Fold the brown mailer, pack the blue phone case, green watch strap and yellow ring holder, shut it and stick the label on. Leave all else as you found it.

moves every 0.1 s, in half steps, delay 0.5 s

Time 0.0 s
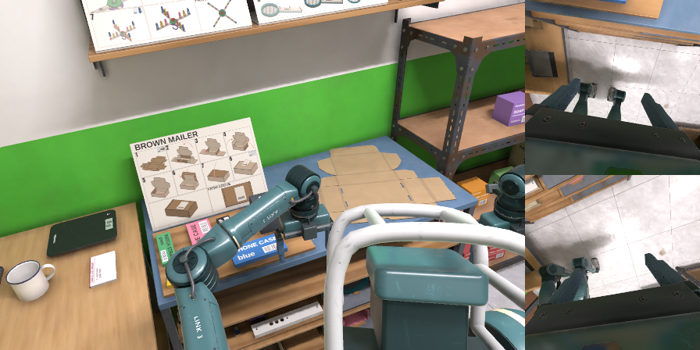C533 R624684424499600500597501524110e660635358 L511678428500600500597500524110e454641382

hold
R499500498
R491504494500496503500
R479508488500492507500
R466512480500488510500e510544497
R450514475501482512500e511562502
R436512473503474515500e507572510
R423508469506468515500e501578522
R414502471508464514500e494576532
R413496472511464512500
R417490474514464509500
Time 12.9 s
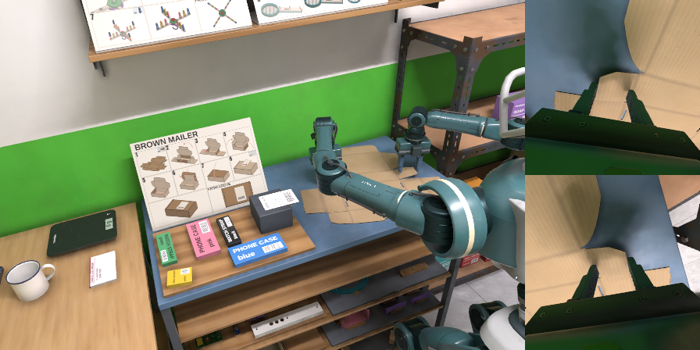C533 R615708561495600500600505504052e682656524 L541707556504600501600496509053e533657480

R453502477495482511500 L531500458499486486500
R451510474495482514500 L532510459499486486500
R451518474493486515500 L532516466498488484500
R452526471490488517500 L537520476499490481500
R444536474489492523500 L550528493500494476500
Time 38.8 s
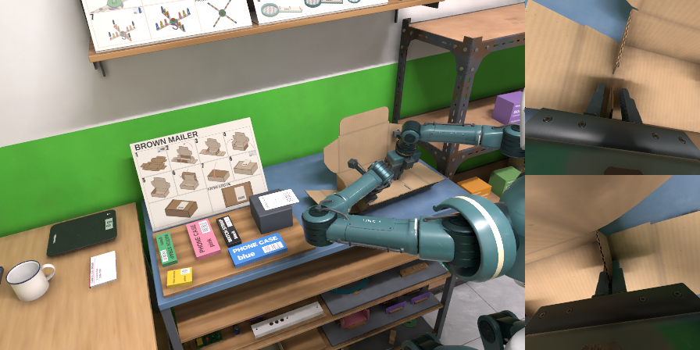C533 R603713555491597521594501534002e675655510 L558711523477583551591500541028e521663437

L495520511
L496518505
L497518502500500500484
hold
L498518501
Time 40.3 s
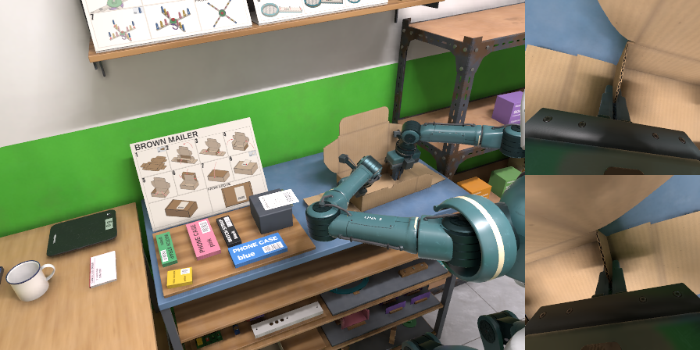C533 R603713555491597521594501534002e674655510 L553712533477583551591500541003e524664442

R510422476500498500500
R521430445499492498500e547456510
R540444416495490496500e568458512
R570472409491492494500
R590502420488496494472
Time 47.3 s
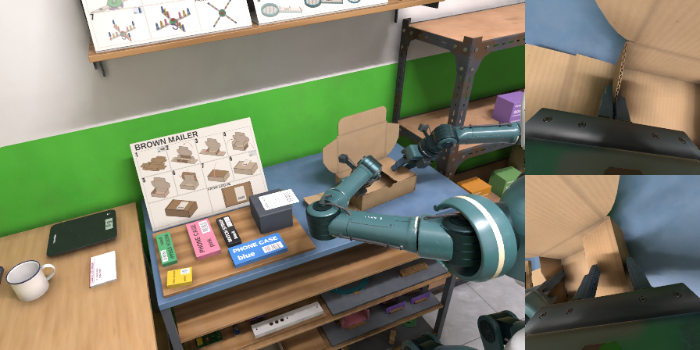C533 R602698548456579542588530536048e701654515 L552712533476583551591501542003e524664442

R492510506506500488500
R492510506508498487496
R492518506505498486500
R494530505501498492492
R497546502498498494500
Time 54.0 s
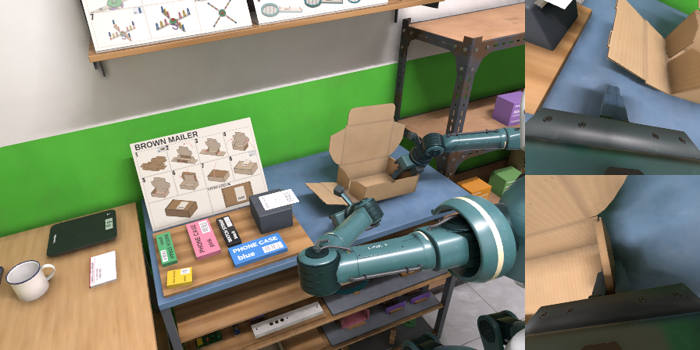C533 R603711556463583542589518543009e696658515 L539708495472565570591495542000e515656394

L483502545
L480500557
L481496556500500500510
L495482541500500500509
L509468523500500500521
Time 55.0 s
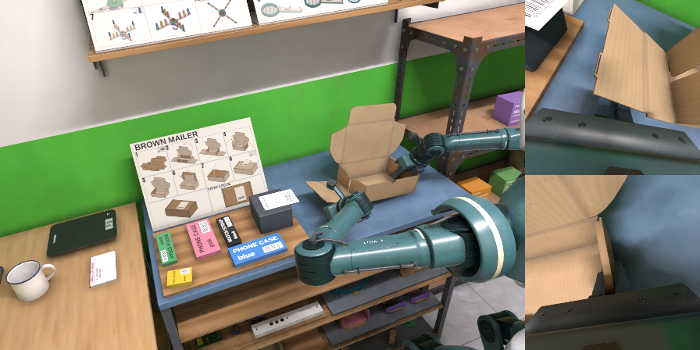C533 R603711556462583542589519543009e696658515 L535708508471564571591494542009e514660403

R499522498512500486500 L533460518499500486516
R500522500511502487500 L535470517496502481500
R500522500509502491500 L537478520495502479506
R500520500508500497500 L534492520495502479500
L531506519495504479500
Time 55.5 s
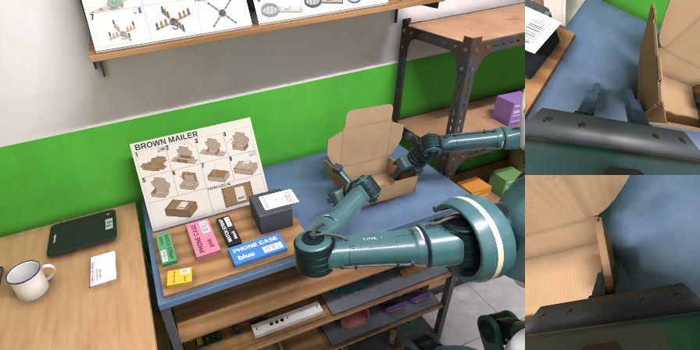C533 R603712555470584546590509543009e692656514 L543694511475565572590489542047e514657409

L528514522497504480500
L526518526497504480500
R500520500506500498500 L522522526496504481500
L517524530497504482494
L514526532496504488500
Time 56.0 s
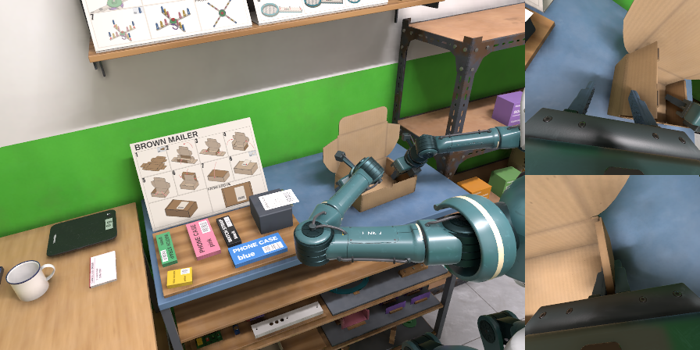C533 R603712555475584548590502544009e689655514 L551690515487571569588475541061e515657415

L510528537492504493492
L506528535491502501500
L502524530491500509500
L499516523492500513500
L497512517492500516496
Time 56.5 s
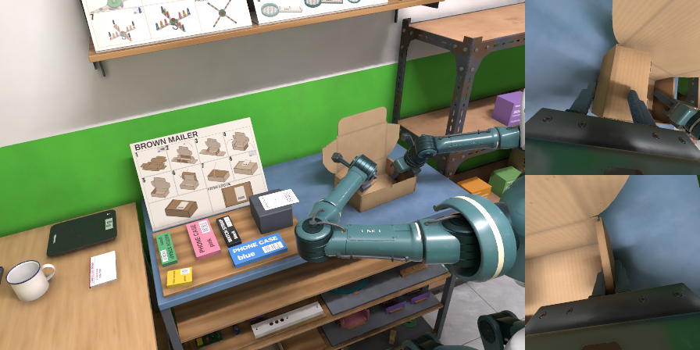C533 R603712555477584549590500543009e688655514 L557694522503574568584461538055e516659420

L497512517492500516500
L500510517493500515500
L501510514493500515500
L501512512493500515500
L500512510495502516500
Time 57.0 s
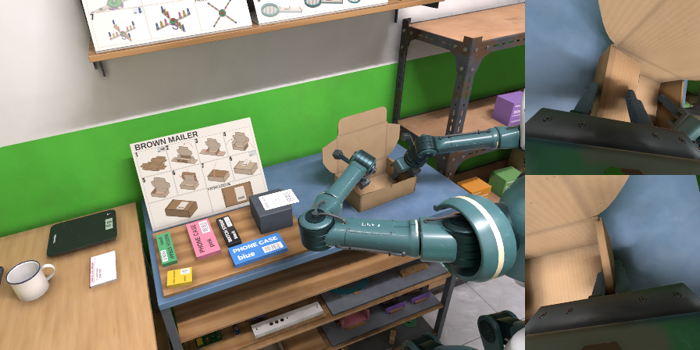C533 R603712555477584549591500542009e688655514 L558699529498579561587471540047e519660432

L500512510495502516500e510490525
L500512510493500515500
L499512508493500515496
L498524507493502510500
L496536505494502505490
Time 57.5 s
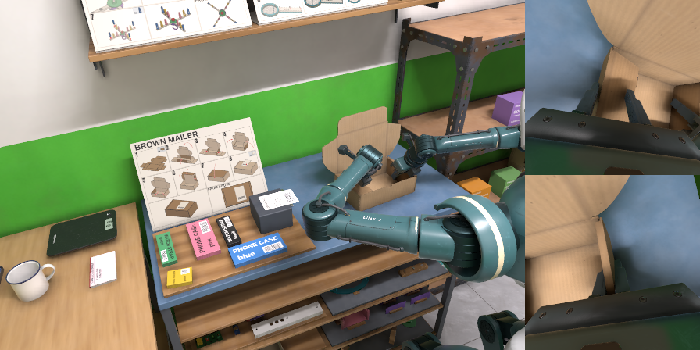C533 R603712555478584549591500541009e688655514 L558700531488582555589485542047e521660438

L497550502494500502500
L500558500494500499500
L501546502
L501528502498502497463
L497510500
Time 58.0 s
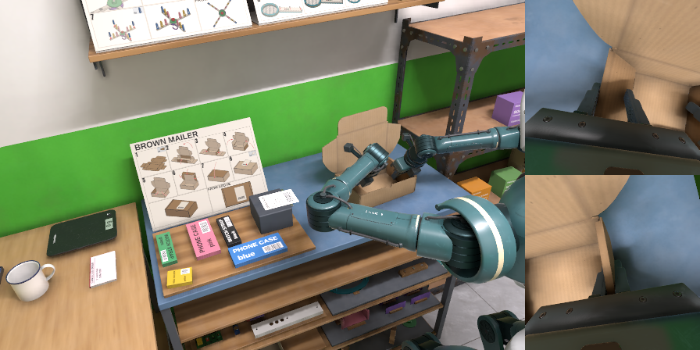C533 R603712555478584549591500541009e688655514 L556703532477583550591500542038e524658444

L497504500500500500500
L493502498
L490502497
hold
hold
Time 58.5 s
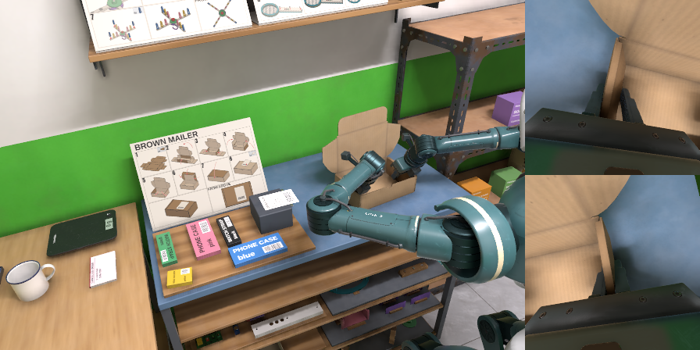C533 R603712555477584549591500542009e688655514 L555710532478585548591500542029e524661444

hold
L501512504500500500497
L501522504503500500500
L499530506
L499540506503500500509
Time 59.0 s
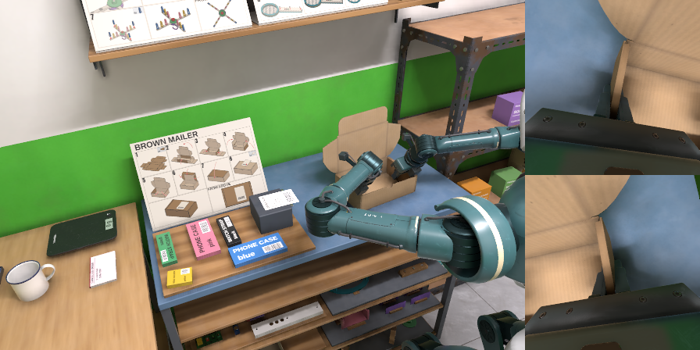C533 R603712556477584549591500542009e688655514 L553709531478585548591500542009e523661442

L498550507503500500500
L499544506503500500500
hold
L499542506
hold
hold
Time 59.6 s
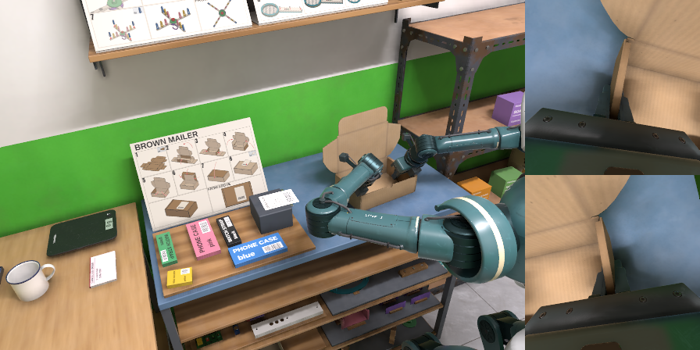C533 R603712556477584549591500542009e688655514 L553711531477584550591500542010e523662442

R493522498 L498522507504500502522
L498504504
L504480492
L509458479
L514440468
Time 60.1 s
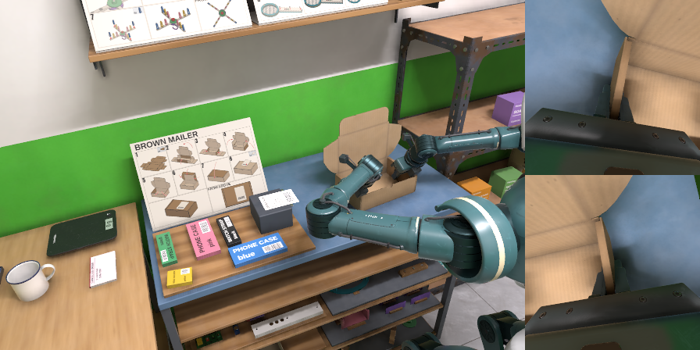C533 R603712556477584549591500542009e688655514 L553712531477584549591500542010e523662442

L511434465502500499500
L489432478499500488500
L460432497498502474500
L433434520499504461500
L416438534500504456468
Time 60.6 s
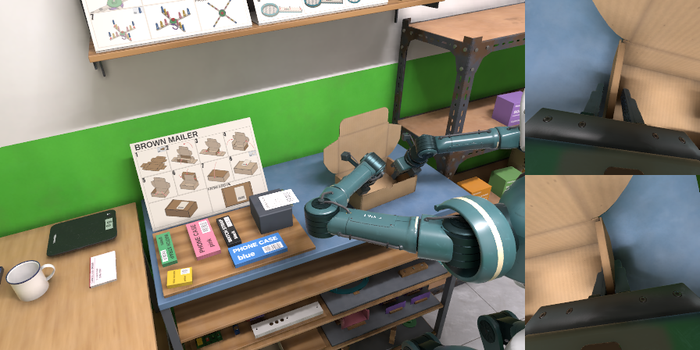C533 R603712555477584549590500543009e688655514 L555707529477583550591500542032e522660441

L417452549503504456500
L428468557503504460500
L456496565505504469500
L484520566507500480500
L508532556506498488500
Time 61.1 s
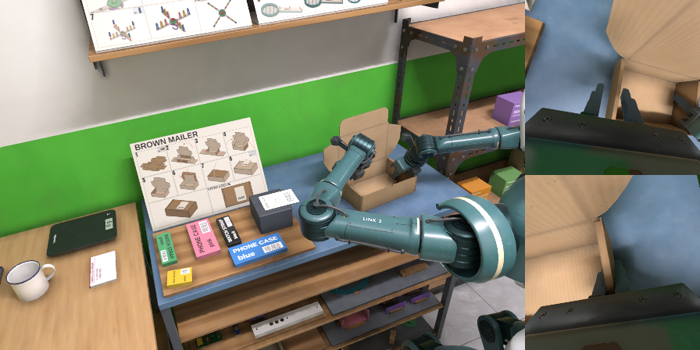C533 R603712555476584548590500544009e688655514 L548688525492586551590484541032e518654431

L533536538502500493500
L550536508500502497500
L559534479498504501500
R494522499 L550516463499500506500
L554510458498502511500
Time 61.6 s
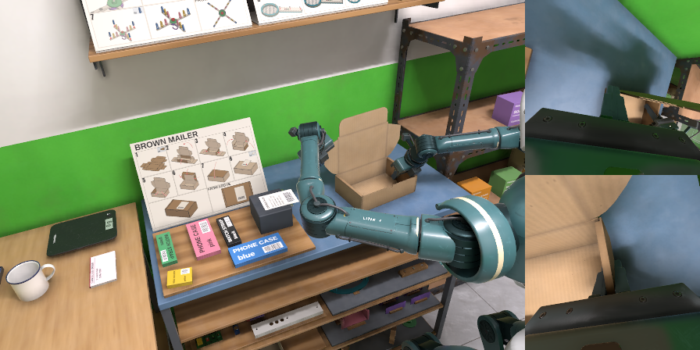C533 R603712555476584548590500543009e688655514 L532681541522580556580452536000e521656438

L560510466496502518500e494486485
L563510478493502525500
L545504497494498532500
L542504514495498534500
L537502530498498531500
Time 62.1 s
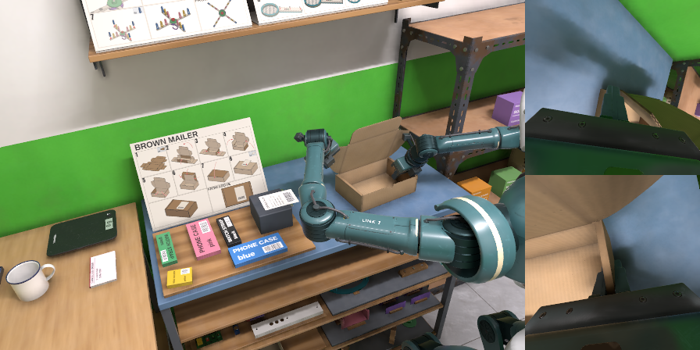C533 R603712555476584548590501543009e689655514 L538685539520579558579452538000e519657434

L531504539498500528500
L522504543498500524500
L513502545498500521500
L505502544499500518500
L501502539498500514500
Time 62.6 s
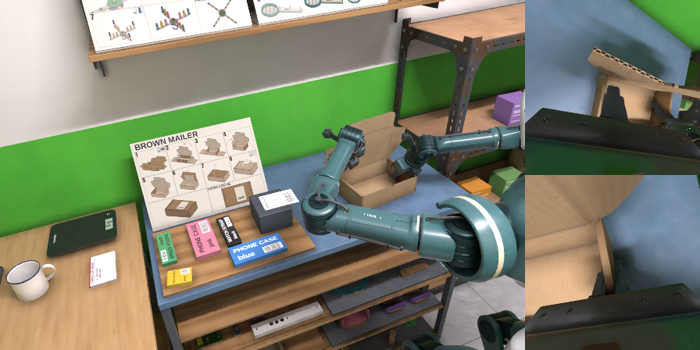C533 R603712555476584548590500544009e689655514 L552686536499584555588475540000e521654439

L499502526499500508500
L500502507
L510500480
L523498453498500497500
L535494430495498496500
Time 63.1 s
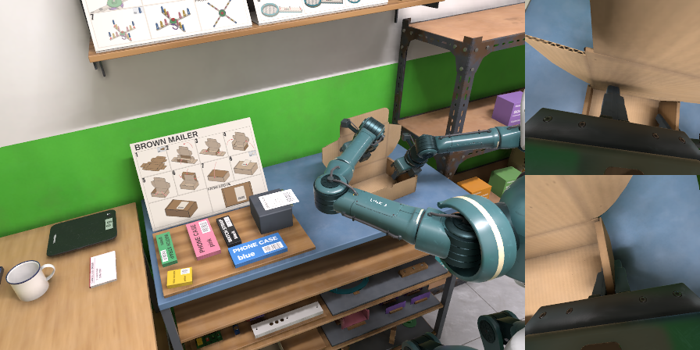C533 R603712555477584548590500543009e688655514 L558686547479582553591497541000e530651454

R496522498 L540492412493500498500
R489520478 L514486398487500492500
R483518456 L486480386482500486500
R479516441 L470476381480500483500
R479516441e483498497 L463478381477500482500
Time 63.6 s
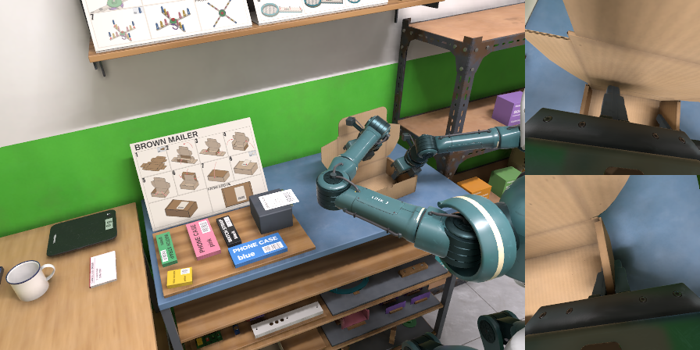C533 R603712555476584548590500543009e688655514 L562685543477583551591500541000e530650453

R480514443e482496499 L455478381477496482500e465494404
R482512449506500501523e486504498 L451482385477486482540e471494402
R492506469 L446496399479460481540e481496413
R500498490 L441510416480436480540
R509480489504502502500 L443520435484422482540
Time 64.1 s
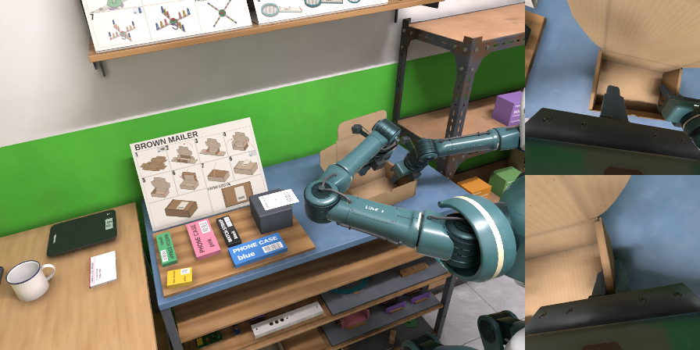C533 R600712548476584548590500544009e687655513 L562680516485589542591496541000e521648439

R514458475 L445524449487416485540
R517438465 L449524453486416488540
R522432462 L450524455486416488540
R541436468497502500500e540460503 L451524457489418488540
R567444476493504500500e560464504 L455522459490424490540
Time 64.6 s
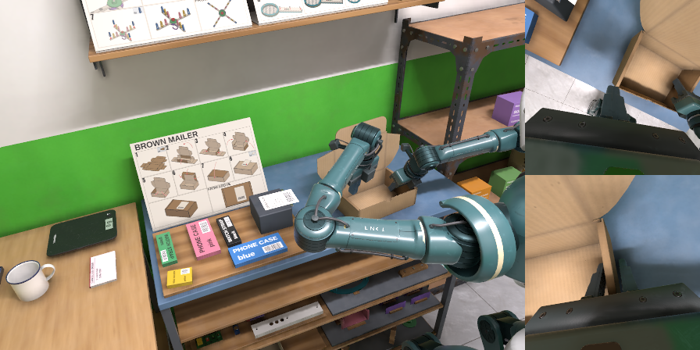C533 R597711537476584549590500544028e684654513 L549677488494597523575490565000e515648414

R596458489488506501500e593472502 L464518467491438491540
R618472498486506501468 L475514476492456493540
R627476504483506500500 L486506488495476496540
R630476504482508499500 L495502496497492500536
R630478504483508500500 L500500500
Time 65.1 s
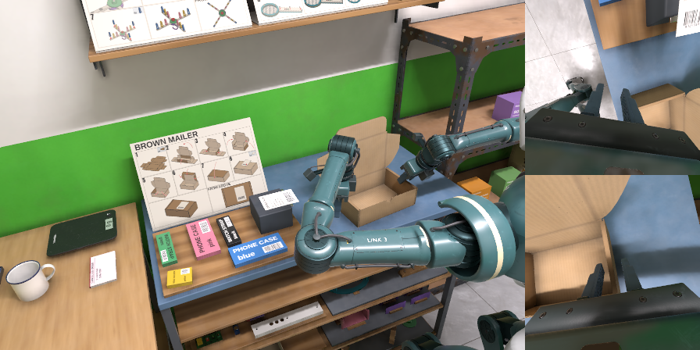C533 R604696529476583550590500543032e691645514 L535684474496600506504494600036e514650402

R628478503483508500500e619498453
R630476504483508500500
R628476503483506500500
R627478504482506499500
R624476504484506499500
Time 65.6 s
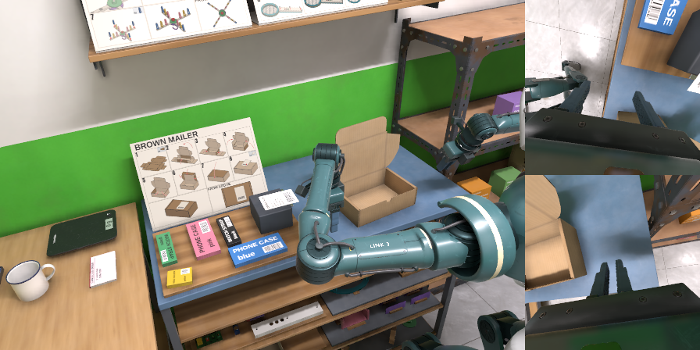C533 R638685528478589539593507537004e728642510 L529687469500600499468501595086e515651397

R603480502487506499500
R576486502490504500500
R540494503494502499500
R514498502
hold
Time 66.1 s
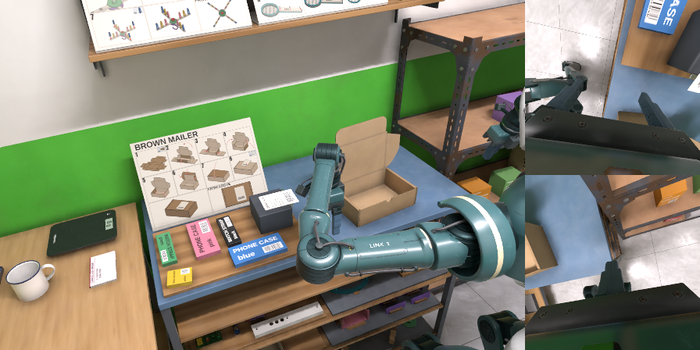C533 R669680530479594528595512530000e752644496 L529687469500600499469501595099e515651397

R500500500
hold
hold
hold
R502500499 L500500497
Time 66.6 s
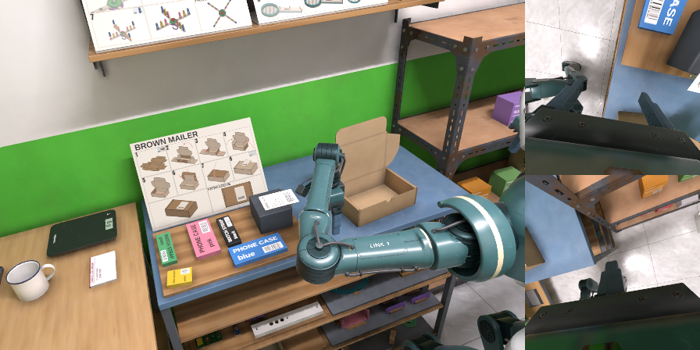C533 R686676530480596521595514527000e762645487 L529687469500600499469501595099e515651397

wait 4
B501503500
B503508501
B506515502
B508520503
B510525503
B512529503
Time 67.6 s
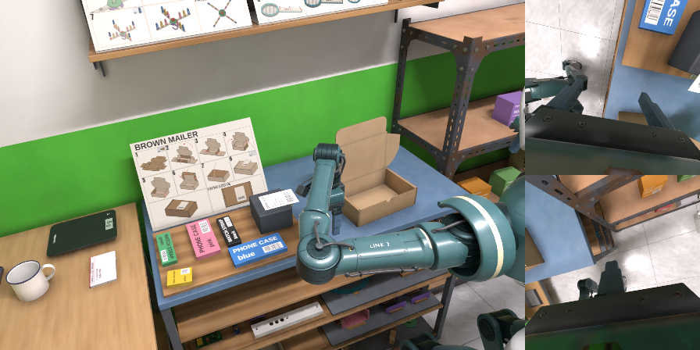C533 R686676530480596522595514527000e762645487 L529687468500600499469501595099e515651397

B513532504
B514534504
B514535504
B514535504
B513534505
